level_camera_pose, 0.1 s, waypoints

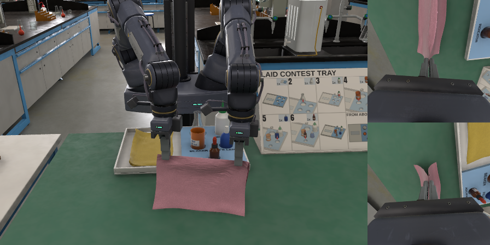R -57 462 826, 0 100 -1, 19 1 98, 3. L 136 463 789, 0 100 0, 18 0 98, 3. Base. Camera 1404, -1 41 91, 100 2 0
R486616456500600499519501598003 L534616447500600500518500598003 B500500500

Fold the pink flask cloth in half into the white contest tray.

R487611468500600500535500594006 L534611451499600500534500594006
